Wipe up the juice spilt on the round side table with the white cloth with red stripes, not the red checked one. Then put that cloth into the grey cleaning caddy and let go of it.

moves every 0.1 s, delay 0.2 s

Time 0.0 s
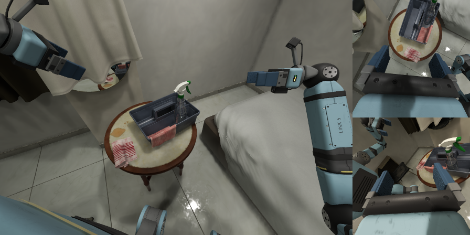C546 R564557350403513520524543587094e614611261 L428543345535573558571520433094e335562285

hold
L499510503499498500500
L497524509498494499500
L495537512497490498500
L494546513497488498496
L494550512496487499500
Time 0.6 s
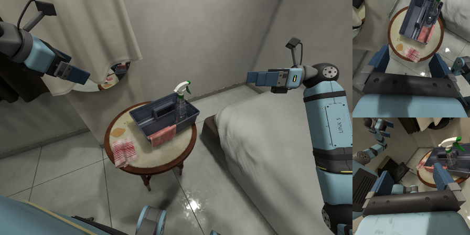C546 R564557350403513520524543587094e614611261 L427552349531575559577517438094e335567283

L494552509496486499500e500513486
L495552506496485498500
L496552504495485498497
L497552503495485498500
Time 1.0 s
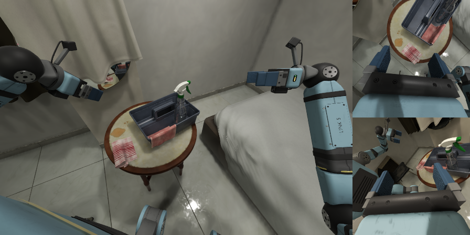C546 R564557350403513520524543587094e614611261 L425575353520578560589512455090e335574277

L498553501495484498500
L499552499496484498500
L500552498496484498497
L500553497495483498500
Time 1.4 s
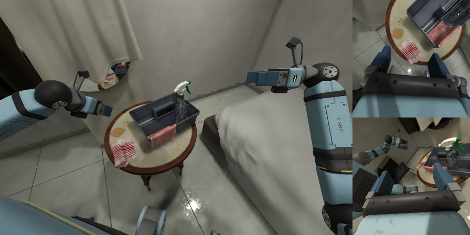C546 R564557350403513520524543587094e614611261 L424598354508582557597507477087e337579275

L501552498495483498500
L502552498495483497500
L502552498494483497497
L503552499494484498500
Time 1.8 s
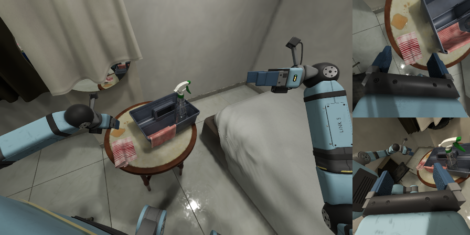C546 R564557350403513520524543587094e614611261 L424622353497586552600502503084e344594273

L504552500495484498500
L504546500496485498500
L503537501496487498500
L502523501498492499500
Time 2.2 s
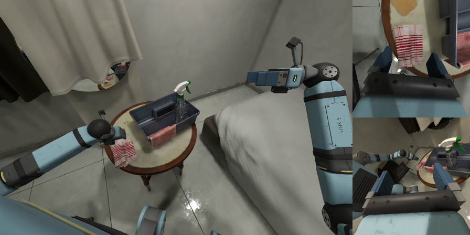C546 R564557350403513520524543587094e615611261 L426644353488590543596500527081e355610269

L501510500499497500500
hold
hold
L499511500
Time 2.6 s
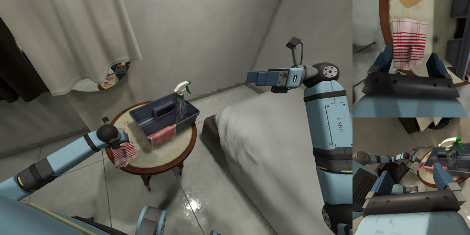C546 R564557350403513520524543587094e614611261 L426650353486591539594500534081e358614268

L498524501e500499498
R500500500 L498532501e494492505
L497533501e490486513
L497528501e491487514
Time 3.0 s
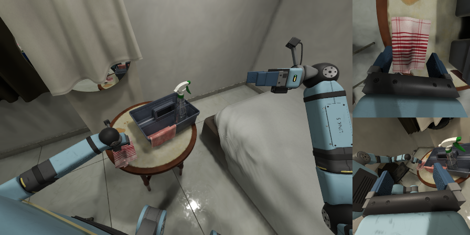C546 R564557350403513520524543587094e614611261 L426659353486591539594500534081e358613269

L498520501e494490512
L499515501e496493510
L500513502e497494510
L500513502e498495509
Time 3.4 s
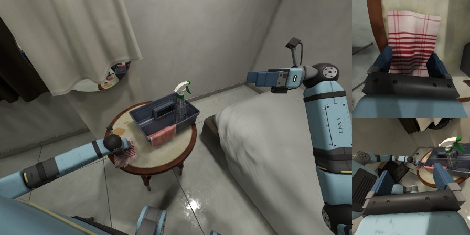C546 R564557350403513520524543587094e614611261 L425669354485591540594500534081e355608274

L499511501e499495508
L499506501500499500500e499497505
L500503500500499500497
L500503500
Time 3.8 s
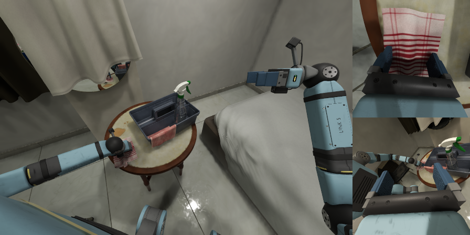C546 R564557350403513520524542587094e614611261 L425673355485591540594500535081e354606278

hold
hold
hold
L500503500500500499490
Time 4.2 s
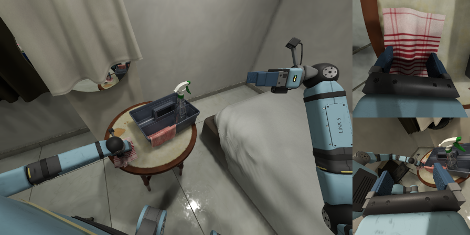C546 R564557350403513520524542587094e614611261 L425673355485591540594501535078e354606278

L500502501500500499490
L500502501500501499490
L500502502500501500490
L500502502500500500490
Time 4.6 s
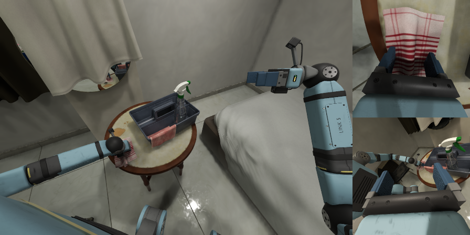C546 R564557350403513520524543587094e614611261 L424673355485591539594500534064e354606278

L500502502500500499490
L499502501500500499490
L499502501501500500490
L500502501501500500490
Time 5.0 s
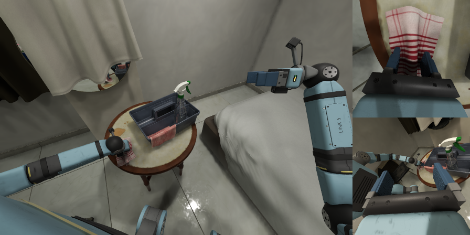C546 R564557350403513520524542587094e614611261 L424673355485591539594500534045e354606278

L500502501500500499490
L500502502500500499490
L500502502500500500490
L500502501500500500490
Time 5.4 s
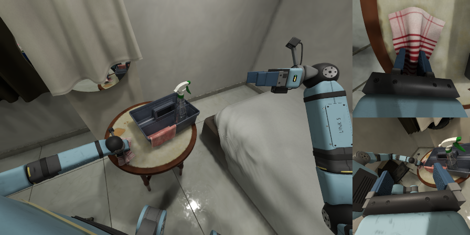C546 R564557350403513520524542587094e614611261 L424673356486591540594500534025e354606278

L500502500500500500491
L500502500500500500492
L500502500500500499495
hold
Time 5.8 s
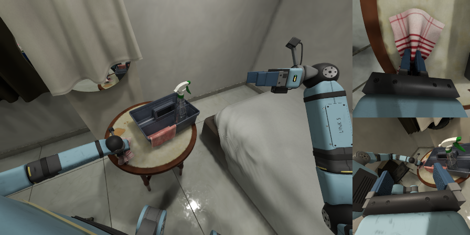C546 R564557350403513520524542587094e614611261 L424673356485591540594501534007e354606279

hold
hold
hold
L495494511501501501490
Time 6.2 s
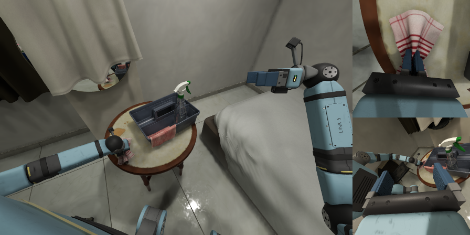C546 R564557350403513520524542587094e614611261 L424673356486591540594500534005e354606278

L489487524502504501500
L485488533503506501500
L483493537504508501500
L484500536503508501500
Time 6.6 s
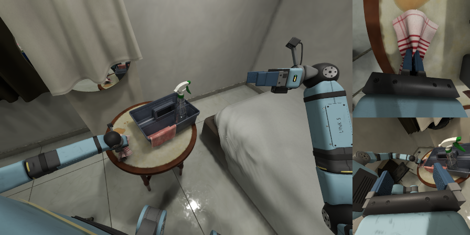C546 R564557350403513520524543587094e614611261 L420669365487589543596500529004e353603282

L485505533503506500500
L487509529503505500500
L488511526502504501500
L491508524
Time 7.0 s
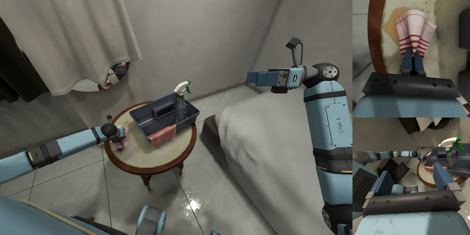C546 R564557350403513520524543587094e614611261 L414671380491587548598500520004e354601287

L494503523501501500500
L495502523
L494502523
L489502519
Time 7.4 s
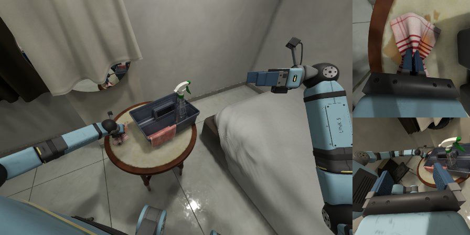C546 R564557350403513520524542587094e614611261 L411673391491587549599500517004e358603291

L483502513
L479502503
L479502493
L484502482
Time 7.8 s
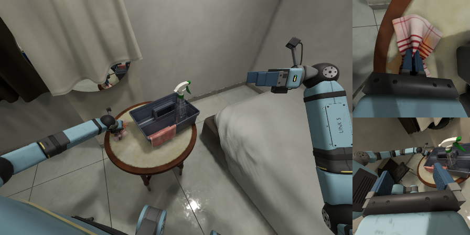C546 R564557350403513520524543587094e614611261 L404673396492587549598500517004e357602293

L492502475
L504502475
L515502478e496499493
L524503484e503506498
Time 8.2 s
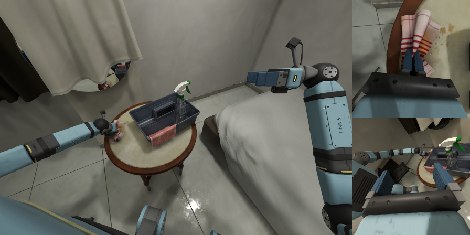C546 R564557350403513520524542587094e614611261 L401673388491586550599500517004e352598288

L529503493
L531502505
L527502516
L519502525
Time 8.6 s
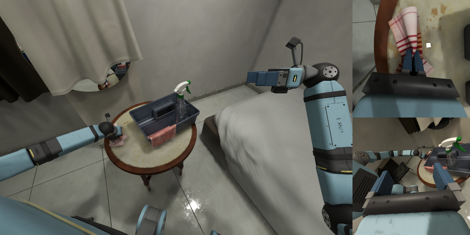C546 R564557350403513520524542587094e614611262 L412672385491586549598500517004e355602289

L510502530
L498502531
L487503530
L476503525
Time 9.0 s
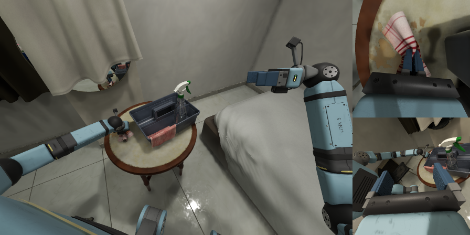C546 R564557350403513520524542587094e614611261 L416672397491587549598500517004e364607296

L470502517
L467502505
L466503495
L470503483
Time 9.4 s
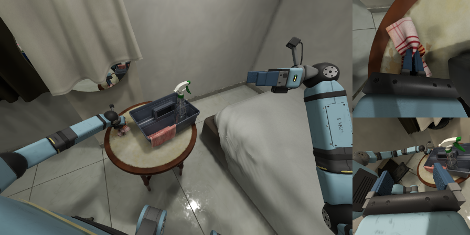C546 R564557350403513520524543587094e614611261 L405672405492587549599500517004e362604298

L477503474
L485503468
L494503465
L505503465
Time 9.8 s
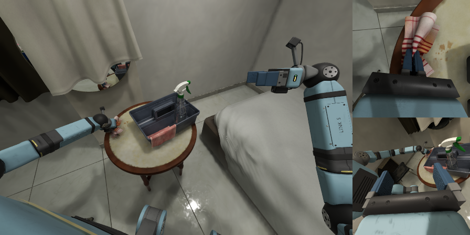C546 R564557350403513520524543587094e614611261 L395672396492586550598500517004e353597291

L515503469
L525503476e499502493
L531503484
L534503494
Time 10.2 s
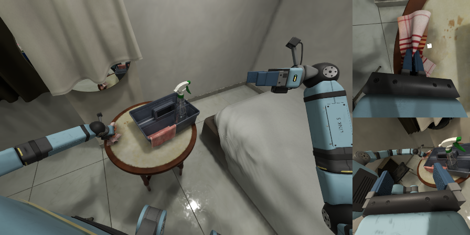C546 R564557350403513520524542587094e614611261 L400673383491586550598500517004e349596285

L534501503
L529492510
L520481513
L507470514500502500500
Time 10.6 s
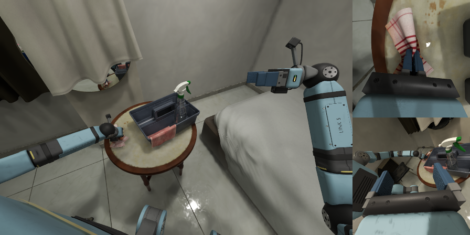C546 R564557350403513520524543587094e615611261 L414671383491587549598500517004e355602288

L496464515500505500500
L486461520499509500500
L480461524499512500500
L483459529500515500500
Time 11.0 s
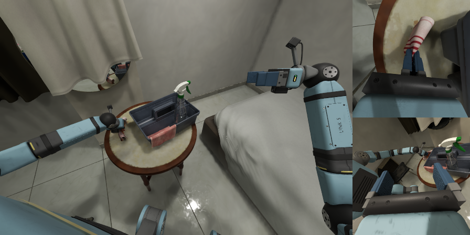C546 R564557350403513520524543587094e615611261 L413657391495587549600501510004e353596293

L491460530500517500500
L500468527499515500500
L505478521499511500500
L505489511500506500500
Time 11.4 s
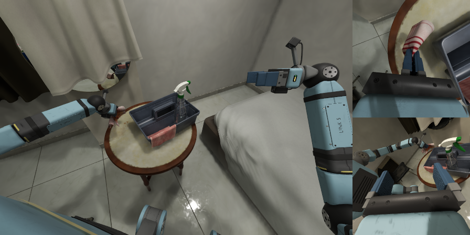C546 R564557350403513520524543587094e614611261 L409640403506587548599501487004e350586299

L502496503
hold
hold
hold
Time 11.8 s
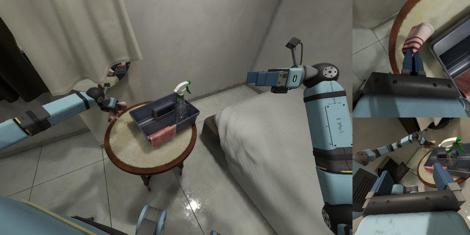C546 R564557350403513520524543587094e615611261 L410637406508587548598501482004e351585301

hold
L500500500500501500500
hold
hold
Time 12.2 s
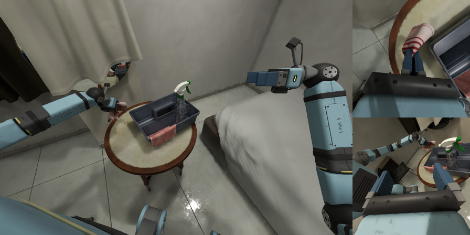C546 R564557350403513520524543587094e615611261 L410637406508587548598501481004e351585301

hold
hold
hold
hold
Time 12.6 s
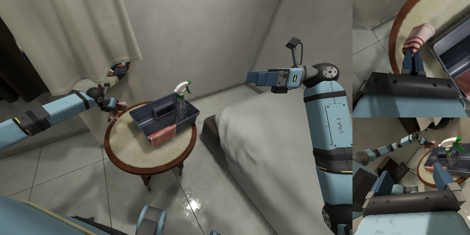C546 R564557350403513520524543587094e615611261 L410637406509587548598501481004e351585301

hold
hold
hold
hold
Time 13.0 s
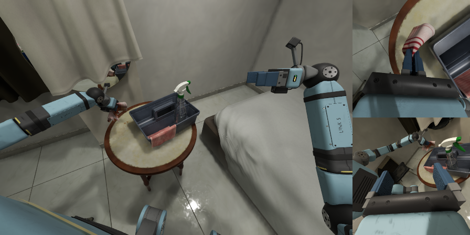C546 R564557350403513520524543587094e615611261 L410637406509587548598501481004e351585301

hold
hold
hold
hold
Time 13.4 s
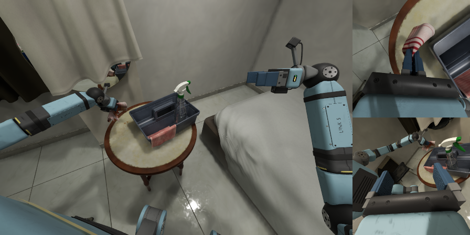C546 R564557350403513520524543587094e615611261 L410637406509587548598501481004e351585301

hold
hold
L509492509500506500500
L520485518499512500500
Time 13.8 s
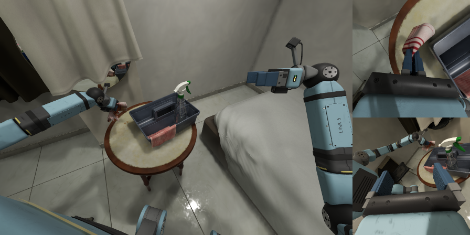C546 R564557350403513520524543587094e615611261 L410637406509587548598501481004e351585301

L530482523499516500500
L538483524499518500500
L545487522499519500500
L549492519500519500500
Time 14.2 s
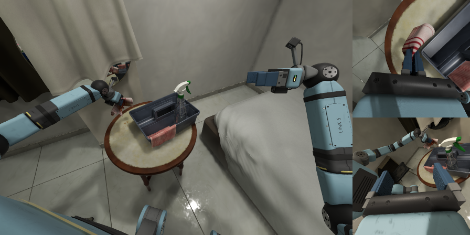C546 R564557350403513520524543587094e615611261 L423630415519588543591500460004e360589310

L552497515500519500500
L554500511499519500500
L555504506499519501500
L553507503500518501500
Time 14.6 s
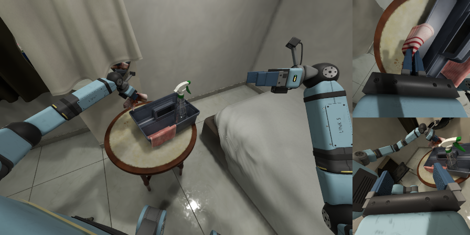C546 R564557350403513520524543587094e615611261 L445628421530589535576500435004e375593322

L545508500500516500500
L534507498499512500500
L519504498500507500500
hold
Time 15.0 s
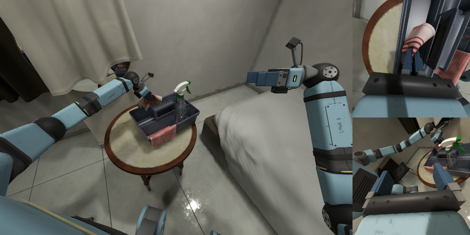C546 R564557350403513520524543587094e615611261 L465632421537589526558500419004e388595329

hold
hold
hold
hold
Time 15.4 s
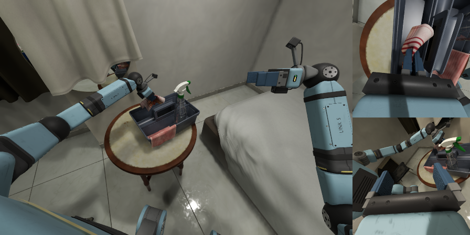C546 R564557350403513520524543587094e615611261 L467632421537589526557500418004e389595329

L499500500
hold
hold
hold
